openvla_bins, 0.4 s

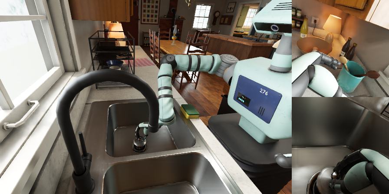R -29 220 736, -25 94 24, -78 -35 52, 13, tips 13 26 105, 20 53 105, 6 51 106. L 162 97 110, -89 44 8, -21 -59 78, 81, tips 13 10 103, 18 -89 104, 3 -89 105. Camera 1355, 4 -87 -50

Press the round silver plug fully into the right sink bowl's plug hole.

127 148 138 128 128 128 0 128 128 128 128 128 128 128 128 128 128 128 128 128 128 128 255 128 128 128 128 128 128 128 128 128
